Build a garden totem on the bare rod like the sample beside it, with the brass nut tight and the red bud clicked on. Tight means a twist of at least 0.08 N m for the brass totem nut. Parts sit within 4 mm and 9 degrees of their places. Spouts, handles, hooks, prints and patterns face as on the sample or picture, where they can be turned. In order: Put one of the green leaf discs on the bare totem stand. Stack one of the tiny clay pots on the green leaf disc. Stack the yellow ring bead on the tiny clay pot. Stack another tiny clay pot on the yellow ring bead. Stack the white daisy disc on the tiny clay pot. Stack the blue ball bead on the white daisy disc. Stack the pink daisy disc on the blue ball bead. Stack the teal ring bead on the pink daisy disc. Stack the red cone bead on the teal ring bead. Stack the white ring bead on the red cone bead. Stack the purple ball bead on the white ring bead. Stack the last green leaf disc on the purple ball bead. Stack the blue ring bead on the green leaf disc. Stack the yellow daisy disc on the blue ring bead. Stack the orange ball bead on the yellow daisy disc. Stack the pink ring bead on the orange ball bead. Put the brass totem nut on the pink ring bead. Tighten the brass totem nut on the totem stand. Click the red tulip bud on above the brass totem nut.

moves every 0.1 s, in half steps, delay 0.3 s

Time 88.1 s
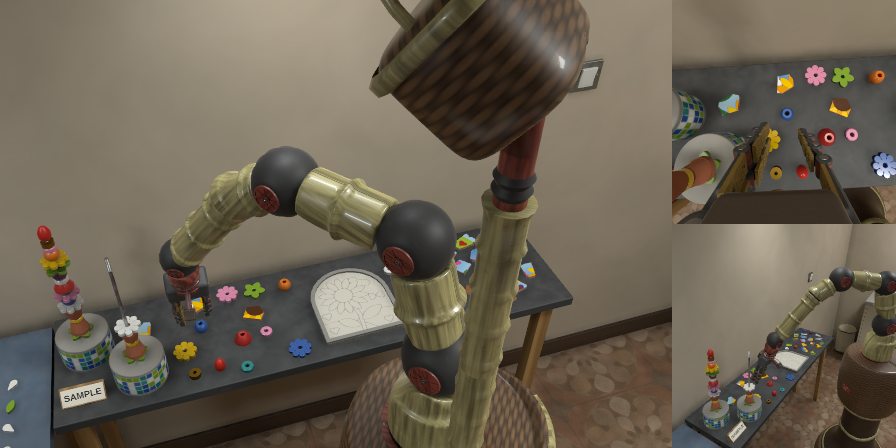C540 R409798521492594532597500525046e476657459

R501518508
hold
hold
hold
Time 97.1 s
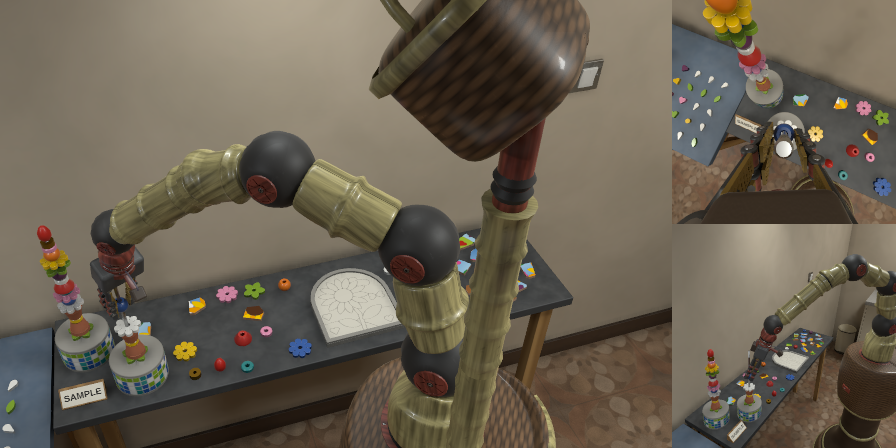C540 R379767496477594526574500568032e475642445

R503514500
R503502500499500502515
hold
hold
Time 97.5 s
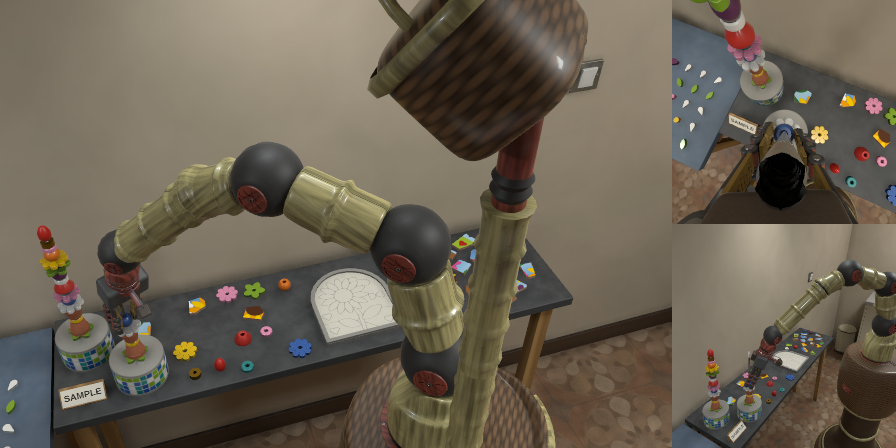C540 R379776495477594526574500568032e472646446

hold
hold
hold
hold
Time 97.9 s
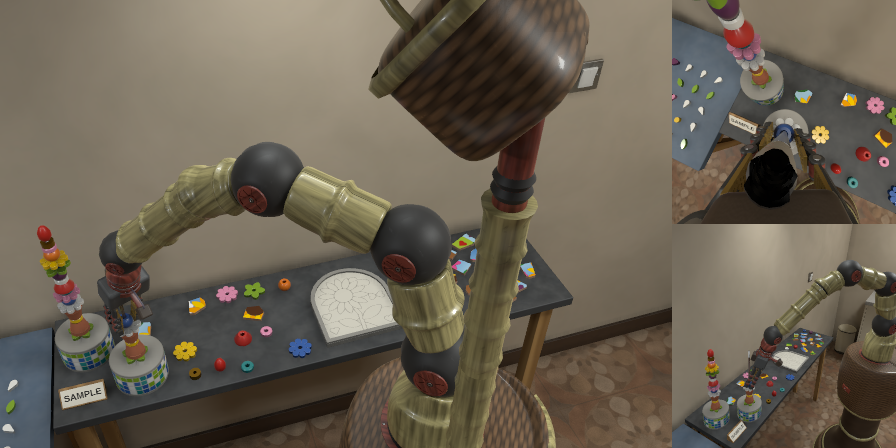C540 R379776495476594525574500568037e472646446

hold
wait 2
R519488485
R536480465
R548472454
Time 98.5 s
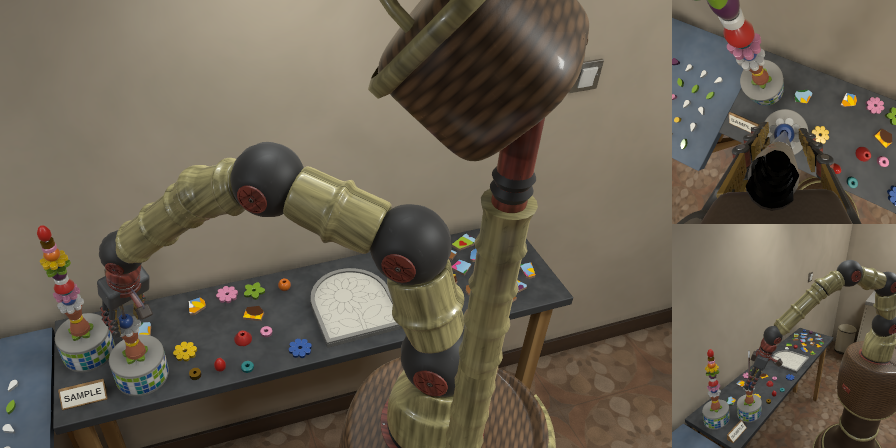C540 R379776495476594525574500568047e472646446

R552474455500500500514
R562488475498500496500
R572502499497500495500
R577518530492500493500
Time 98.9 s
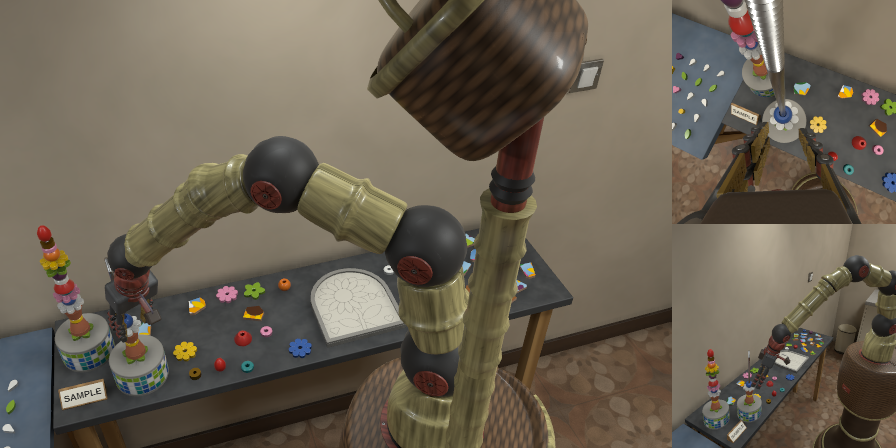C540 R388771487476594526574501568047e480639441

R574530552492500493500
R559538573492502493500
R541544584494504495500
R526542592495504496500
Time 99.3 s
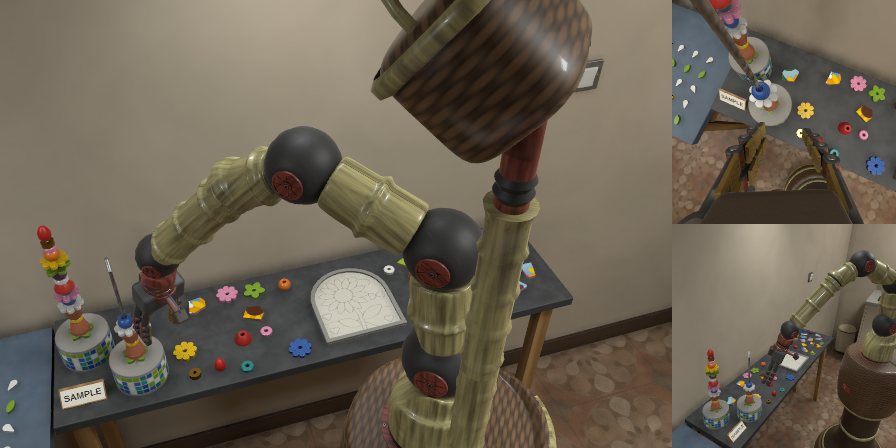C540 R401773490479595523573500568061e485636441

R523542592497504495500
R520540592498504496500
R520540592500504497500
R520540592498504499500
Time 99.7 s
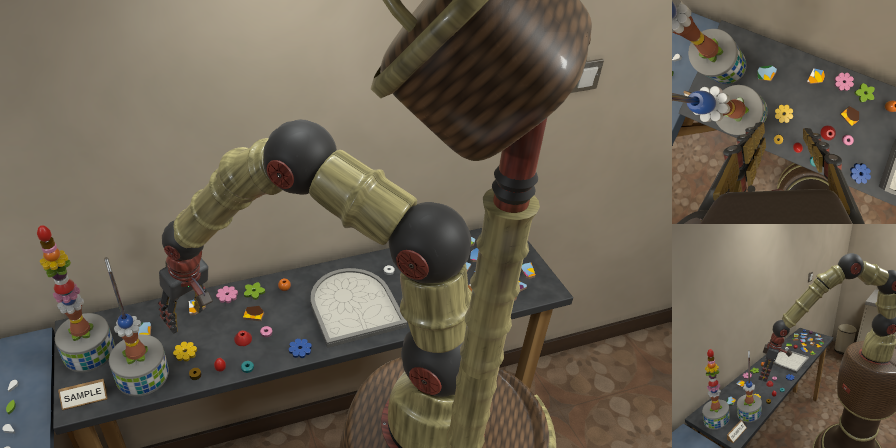C540 R409783508483597518575501566061e484641453

R520540592
R522542591500502500500
R522542591501504498500
R521544588501504498500
